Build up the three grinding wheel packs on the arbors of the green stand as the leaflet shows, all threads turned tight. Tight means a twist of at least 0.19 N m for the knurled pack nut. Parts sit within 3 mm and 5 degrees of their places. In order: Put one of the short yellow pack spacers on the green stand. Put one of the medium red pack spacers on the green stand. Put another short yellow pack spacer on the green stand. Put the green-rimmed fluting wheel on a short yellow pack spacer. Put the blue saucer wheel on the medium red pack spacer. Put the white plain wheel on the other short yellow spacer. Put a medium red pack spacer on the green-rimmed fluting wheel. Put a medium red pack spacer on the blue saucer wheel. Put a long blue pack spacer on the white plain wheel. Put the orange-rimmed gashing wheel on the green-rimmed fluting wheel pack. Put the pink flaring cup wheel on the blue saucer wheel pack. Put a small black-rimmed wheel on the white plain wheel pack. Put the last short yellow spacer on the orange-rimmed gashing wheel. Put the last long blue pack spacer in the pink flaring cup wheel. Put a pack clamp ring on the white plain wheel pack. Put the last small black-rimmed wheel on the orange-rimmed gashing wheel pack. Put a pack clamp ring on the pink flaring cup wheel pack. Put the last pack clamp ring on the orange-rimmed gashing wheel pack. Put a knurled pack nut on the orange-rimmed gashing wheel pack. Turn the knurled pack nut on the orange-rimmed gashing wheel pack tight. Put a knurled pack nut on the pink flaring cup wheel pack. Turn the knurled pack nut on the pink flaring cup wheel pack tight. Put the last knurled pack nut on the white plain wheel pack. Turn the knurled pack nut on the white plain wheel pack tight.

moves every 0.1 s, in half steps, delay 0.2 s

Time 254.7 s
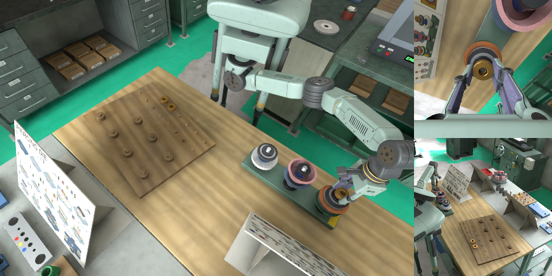C555 R618665318500600500527500596038e607636402

R498500500500558500500
R498500500500544500500
R498500500500524500500
hold
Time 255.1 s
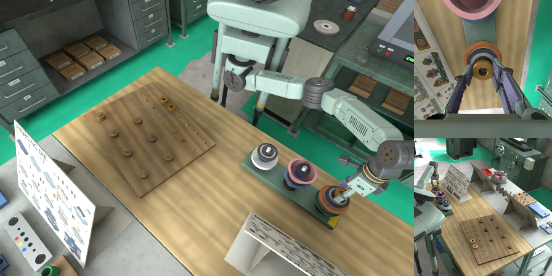C555 R618665318500600500575500566038e607637401

hold
R498500500500502500514
hold
hold
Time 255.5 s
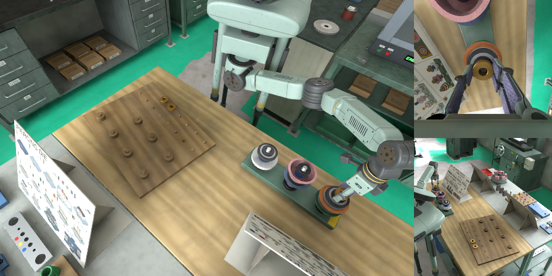C555 R618665318500600500581500558038e607637401

hold
R502494502
R498476502
R489458507500500500504
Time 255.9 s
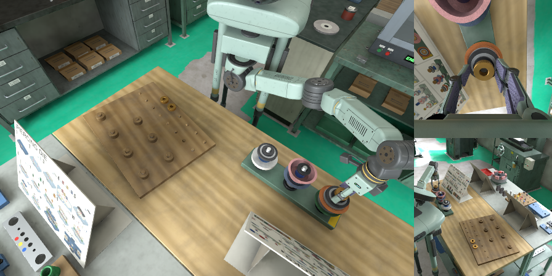C555 R617665318500600500582500557052e607637401

R463456526500498500500
R438466547500494500500
R422482559500492500500
R414494562502490500500
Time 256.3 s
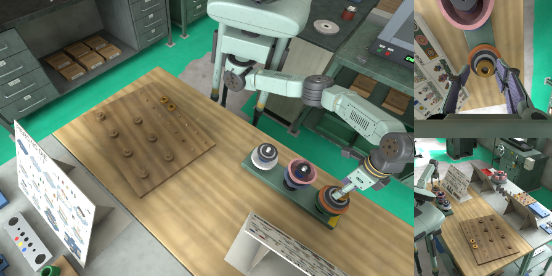C555 R614658320500600500582500558056e607633403

R412500564502488502500
R412500564502488502500
R410500566502488502500
R410500564502488502500
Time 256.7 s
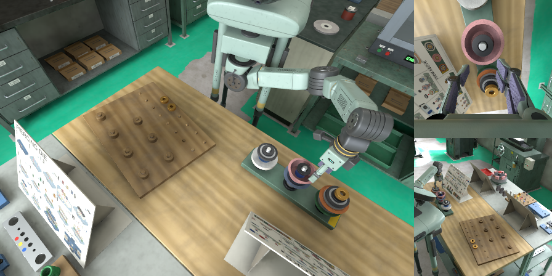C555 R596656333501600499577500563056e614632414

R412502564502488502500e509506511
R412500564502488502500e505506505
R412500564502488502500e502500502
R410500564502488502500e497496496
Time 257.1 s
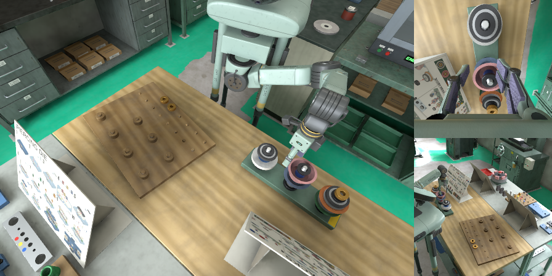C555 R577656347501600499571500570056e617631419

R410502564502488502500e493498491
R412504564502488502500e490496487
R412508566502488502500e488500478
R412512564502488502500e485498474
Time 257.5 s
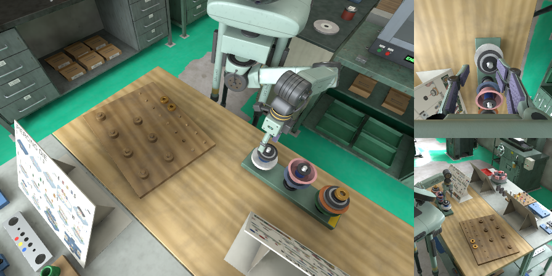C555 R558656361501600499565500576056e617630419

R412516566502488502500e479494473
R416518566502488502500e475490473
R415522568502488502500e472490468
R416528566502488502500e465498456
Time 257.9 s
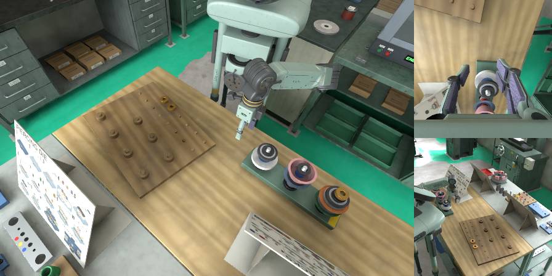C555 R539658375501600499558500582056e614629415

R416530566502488502500e458498451
R415530568502488502500e451488454
R415530568502488502500e442490447
R415532568502488502500e429504433
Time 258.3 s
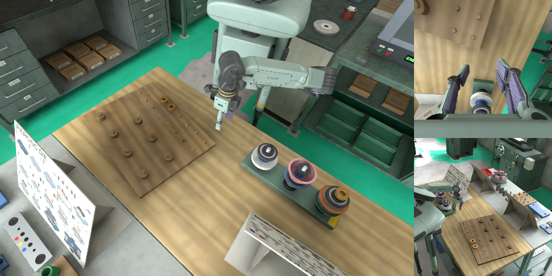C555 R521664390501600500550500586056e606627406

R417532567502488502500e417520422
R417530567502488502500e406514428
R417530567502488502500e393514433
R415530568500488500500e383514436
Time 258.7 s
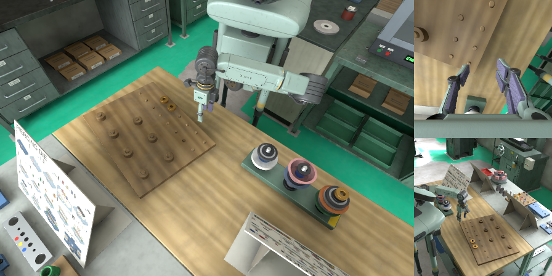C555 R504670404501600500542500591056e591627393

R417530567500488500500e375516447
R417530567502488502500e374514461
R417530567502488502500e375518469
R424528561502490502500e378524479
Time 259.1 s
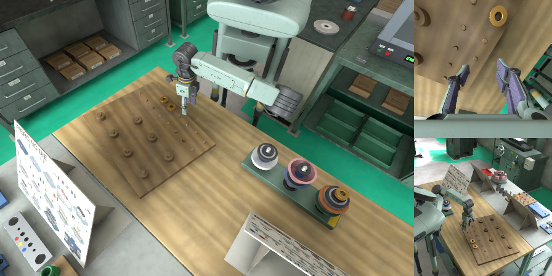C555 R486677419501600499534500594056e566629381

R440522547500492502500e403526486
R460514531500494502500e436514496
R478508519
R489504511
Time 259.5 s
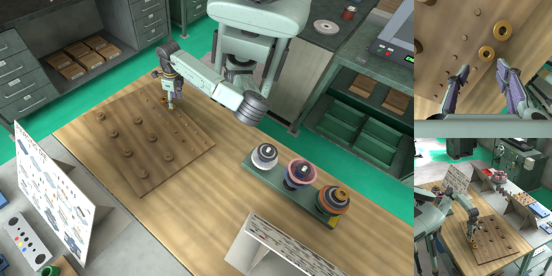C555 R471682431501600500527500596056e541633376

R496502503
hold
hold
R498502500
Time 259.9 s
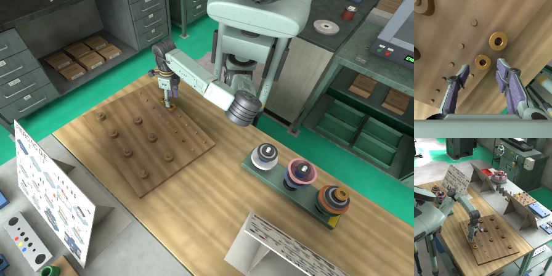C555 R468684434500600500526500597056e536633376

R498514500
R498528500
R500538500
R500542500
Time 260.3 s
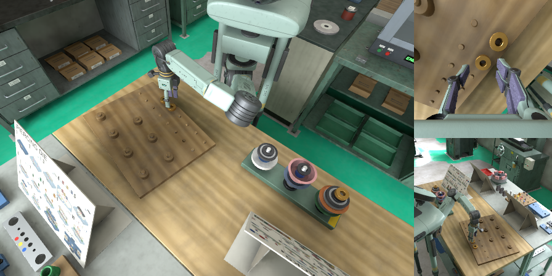C555 R467685434500600500526500597056e536633376

R500538500
R500528500
R500514500
hold
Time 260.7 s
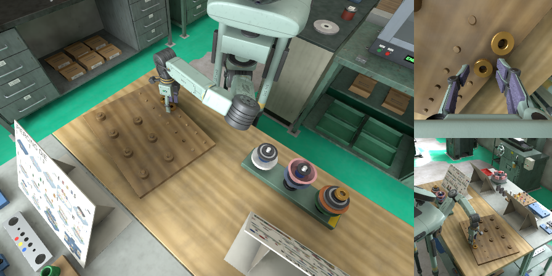C555 R467693434500600500526500597056e536637375

R500500500
R500500500500498500470
hold
hold
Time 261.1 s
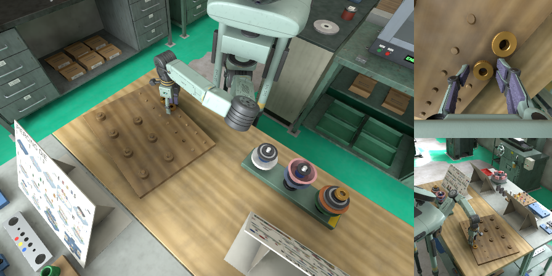C555 R467695434500600500525500597056e536637375

hold
hold
hold
hold
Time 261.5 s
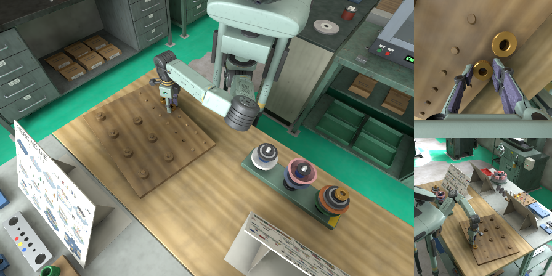C555 R467695434500600500525500597039e536637375

hold
hold
hold
R500478500
R500452498
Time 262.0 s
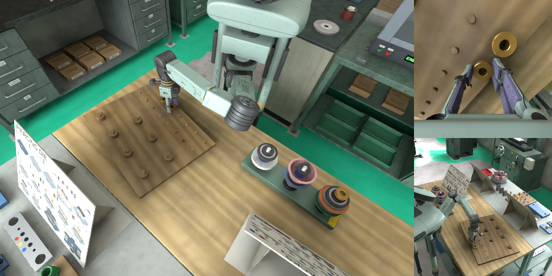C555 R467695434500600500525500597039e536637375

R502430496500492500500
R511420491500484500500
R533426474500474500500
R556442456500466500500
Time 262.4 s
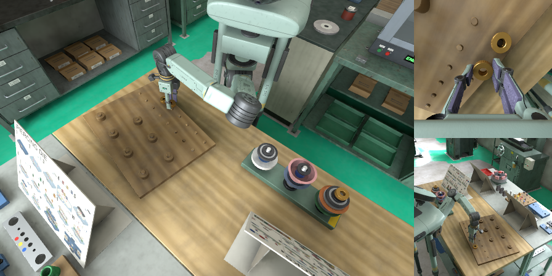C555 R468684433500600500521500598039e539631377

R574458440500462498500e602504502
R582472435500462498500
R585478432500462498500
R583478431500464498500
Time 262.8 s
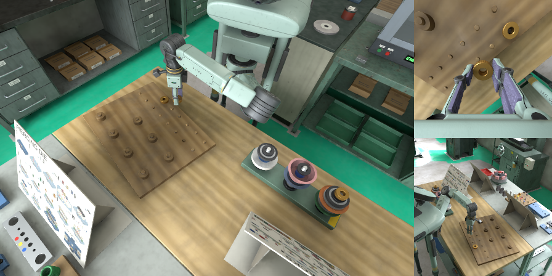C555 R478673425499600500500500600039e554630378

R583478433500464498500
R585478432500462498500
R585476432500462498500e604494559
R583476431498462498500e597488566
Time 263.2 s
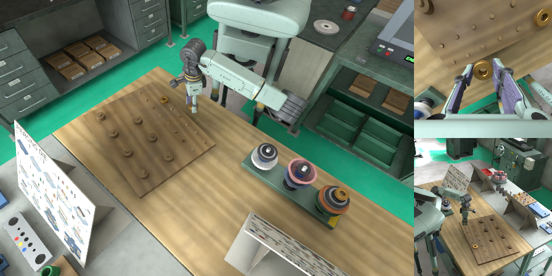C555 R499667408499600501469499595039e584636384

R585476432498460498500e588482575
R585476432500462500500e578486576
R585476432500462500500e563492566
R585478432498462498500e550498556
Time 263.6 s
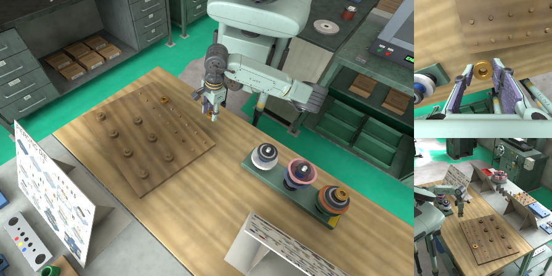C555 R514663395500600500446499584039e599634395

R583482433498464498500e541482563
R584482434498462498500e535478563
R586484436498462498500e527492546
R588490434500462500500e522504533
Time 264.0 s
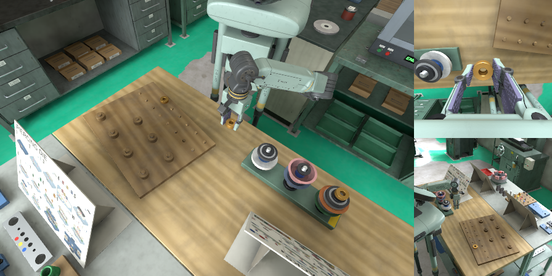C555 R533658380499600501425499566039e611632409

R588494434500464500500
R592496435498462498500
R590498438498462498500
R592500436498462498500
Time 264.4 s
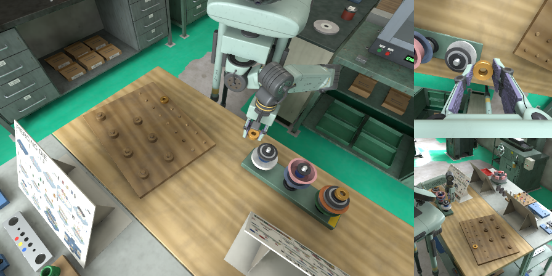C555 R554655365499600501408499539039e617631419

R592502436498462498500
R592502438498464498500
R590502440498470500500
R581502443500478500500
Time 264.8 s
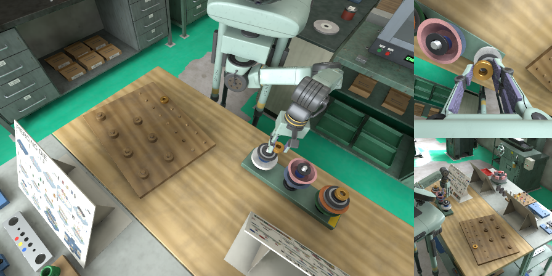C555 R572655353499600501401499515039e618632420

R566502454500488498500
R544502467
R520502484
hold
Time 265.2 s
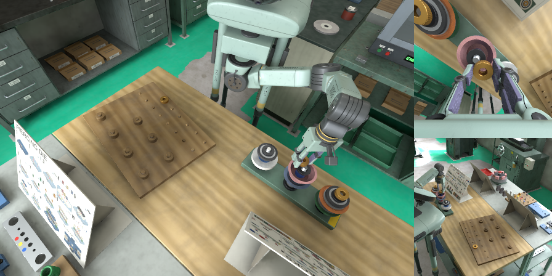C555 R589655341499600501400499497039e617632418

hold
hold
R500508498
R500514498
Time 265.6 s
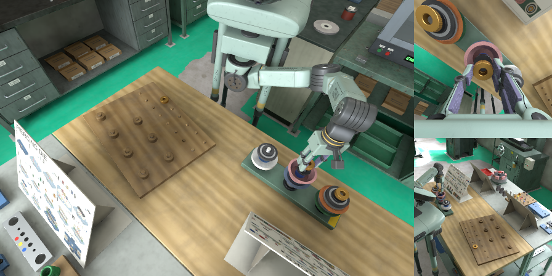C555 R592656339500600500400500498039e617632417

R500514500
R500510500
hold
R500504500500500500500
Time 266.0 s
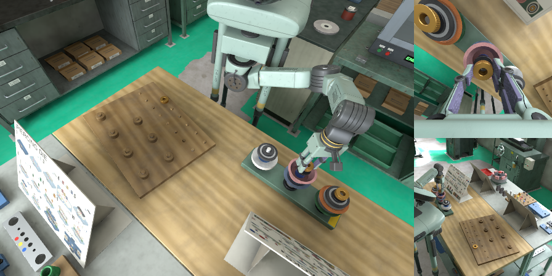C555 R592658339500600500400500498039e618634417

hold
hold
R500504500500546500500e499490508
R500504500500592500500
R498504500500610500500e502500502
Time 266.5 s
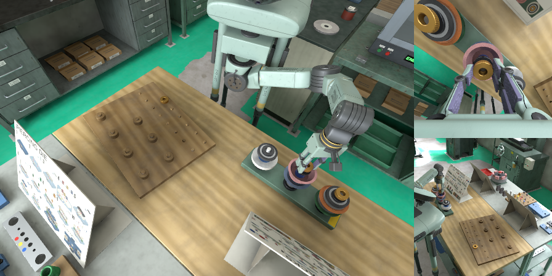C555 R592658339500600500400500501039e618634417

R498504500500612500500e500498500
R498504500500612500500
R500504500500612500500e502500504
R500504500500614500500
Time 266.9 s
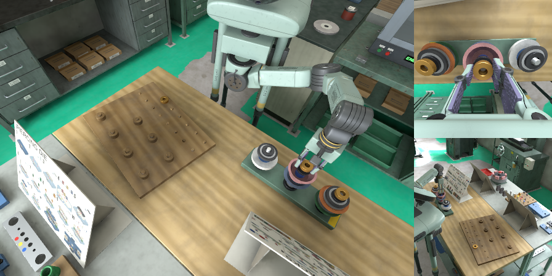C555 R591658339500600500432500573039e618633418

R498504500500610500500e502506500
R498504500500612500500e501496508
R498504500500612500500
R500504500500610500500e502498504
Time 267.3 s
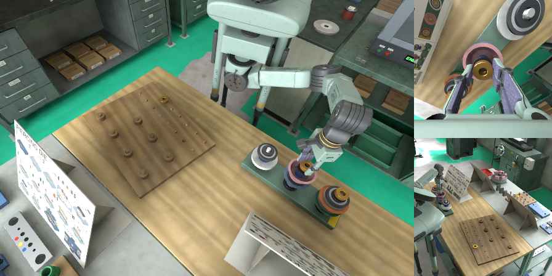C555 R591658340500600500509500600039e618633418

R498504500500606502500e500496502
R498504500500582502500
R498504498500552500500
R498504498500540500500
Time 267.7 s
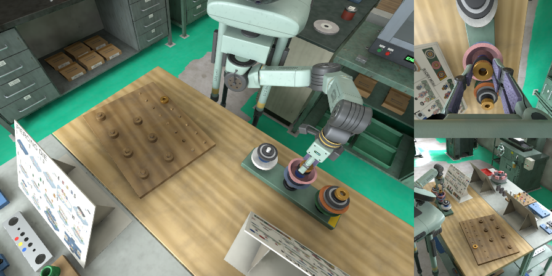C555 R591658340500600500577500564039e618632418

R498504498500538502500e500494504
R498504498500538502500e497484508
R498504500500544500500
R498504500500568500500
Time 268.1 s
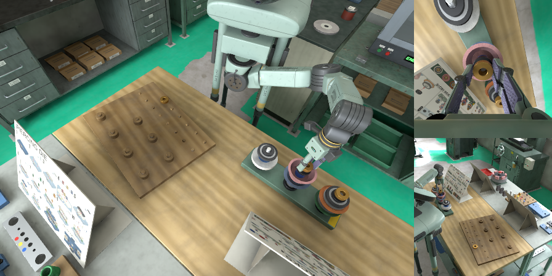C555 R592658340500600500592500538039e618633418

R498504500500588502500
R498504500500562502500
hold
hold
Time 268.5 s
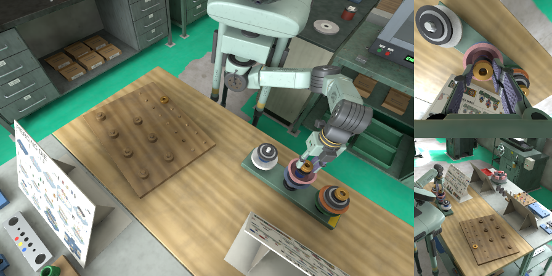C555 R592658340500600500599500489039e618635418

R496504500500502502500
hold
hold
R500500500500500500500
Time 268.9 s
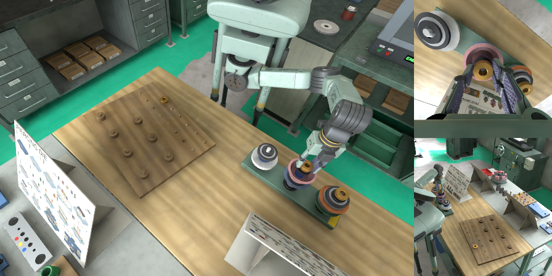C555 R592658340500600500599500484039e618635417

hold
hold
hold
R498500500500500500510
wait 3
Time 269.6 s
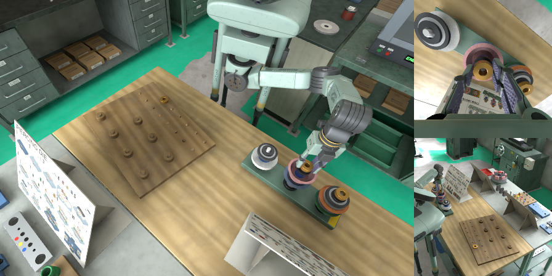C555 R592658340500600500599500484043e618635417

R502500500500496500500
R500502500500464500500
R498504500500424502500
R498502500500402502500
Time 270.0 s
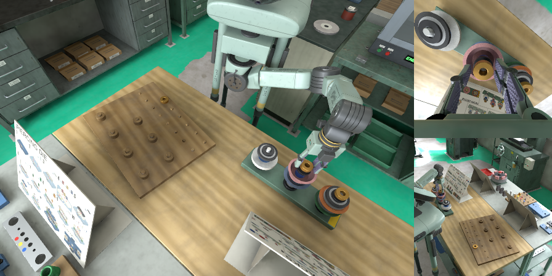C555 R592658340500600500599500488049e618635417

R500500498500398500500
R500500500500396500500e498494502
R500500500500398500500e500502498
R500500500500398500500e500502498
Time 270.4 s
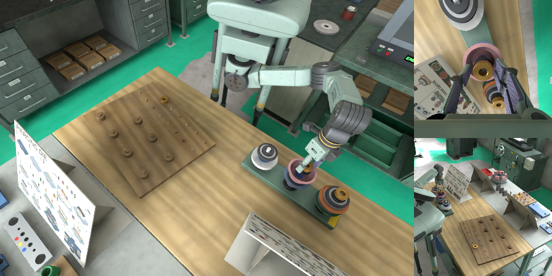C555 R591659340500600500582500557049e618632419

R500500500500398500500e500502498
R500500500500396500500
R500500498500398500500e500498502
R500500500500396500500e500502498
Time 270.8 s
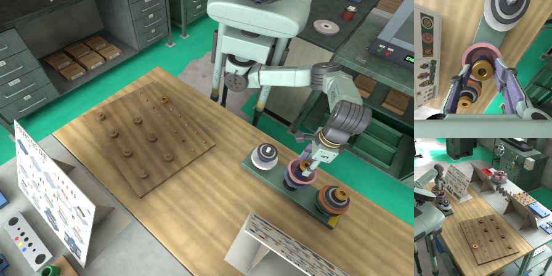C555 R591659340500600500520500598049e618632419

R500502500500394500500e502506498
R500500500500398500500
R500500500500398500500e500498500
R500500500500396500500e500504498
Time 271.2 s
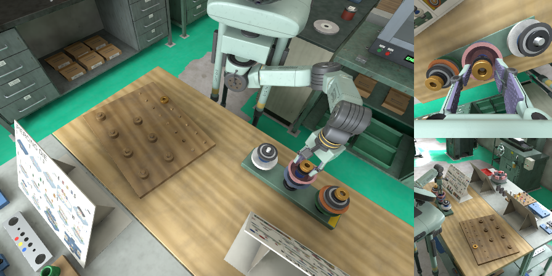C555 R591659340500600500445500583049e618632419

R500500498500396500500e500506498
R500500500500396500500e500500500
R500500500500396500500e500498500
R500500500500396500500e502504500
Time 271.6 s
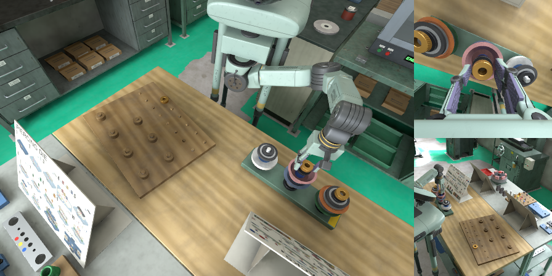C555 R591659340500600500402500521049e618632419

R500500500500396500500e500502498
R500500500500398500500e500498500
R500500500500398500500e500498500
R500500500500398500500e500502500
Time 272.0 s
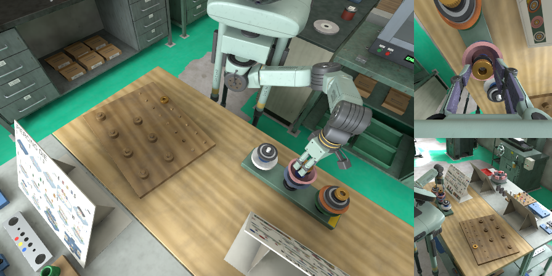C555 R591659340500600500416500446049e618632419

R500500500500396500500e500504498
R500500500500396500500e500500500
R500500500500398500500e500498500
R502500500500396500500e500498500
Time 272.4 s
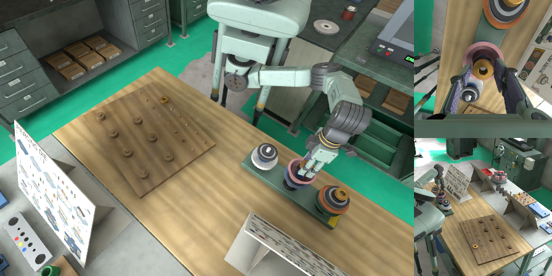C555 R591659340500600500478500403049e618632419

R500500498500398500478
R500500500500424502500e500502498
R500500500500456500500
hold
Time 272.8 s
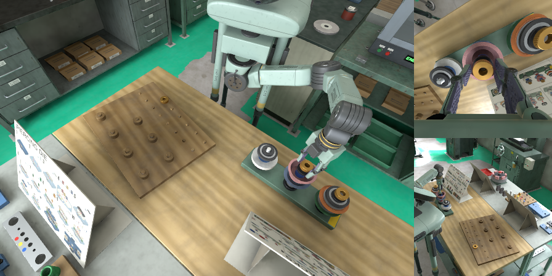C555 R592659339500600500550500413048e618631419

R500500500500506500500
R500500500500544500500
R500500500500582500500
R500500500500600500500e500504498
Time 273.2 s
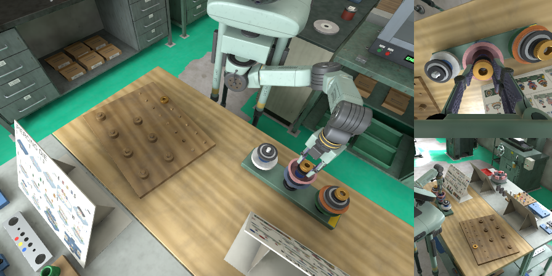C555 R592659340500600500554500416039e618632419

R500500500500602500500e499494506
R500500500500604500500
R500500500500604500500e500496502
R500500500500604500500e500494504
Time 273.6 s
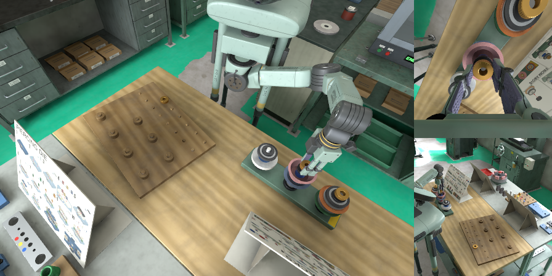C555 R592659340500600500483500401039e618633419

R500500500500606500500
R500500500500604500500e498498498
R500500500500604500500
R500500500500604500500e500500500
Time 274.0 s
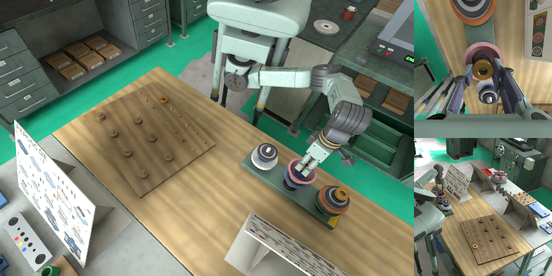C555 R592659340500600500419500442039e618634418

R500500500500604500500e498492502
R500500500500606500500
R498500500500604500500e500498502
R498500500500602500500e498494502
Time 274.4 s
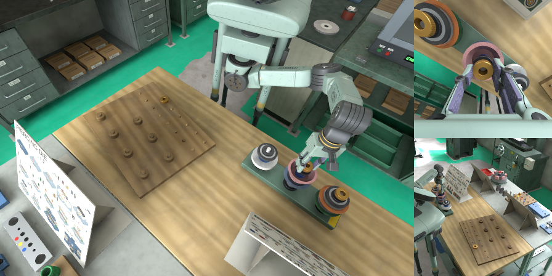C555 R592659340500600500401500517039e618633419

R498500500500606500500
R498500500500604500500e500500498
R498500500500606500500e500496502
R498500500500604500500
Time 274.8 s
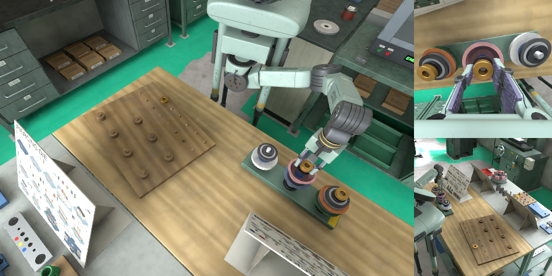C555 R592659340500600500442500581039e618634418

R498500500500606500500e500498502
R498500500500606500500
R498500500500604500500e500500500
R498500500500606500500e498492504
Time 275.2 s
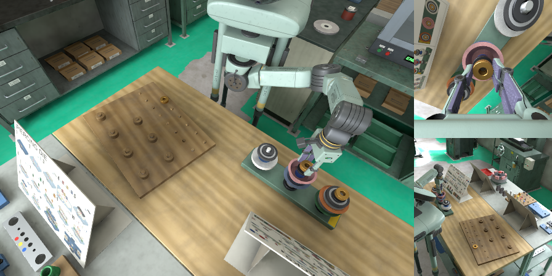C555 R592659340500600500515500599039e618633418

R498500500500604500500
R498500500500604500500e500500500
R498500500500604500500e500496502
R500500500500604500500
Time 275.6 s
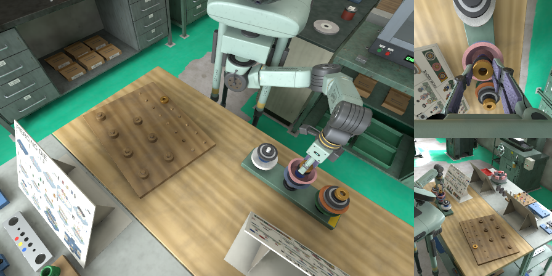C555 R592659339500600500581500559039e618633418

R500500500500602500500
R500500500500572500500
R498500500500530500500
hold
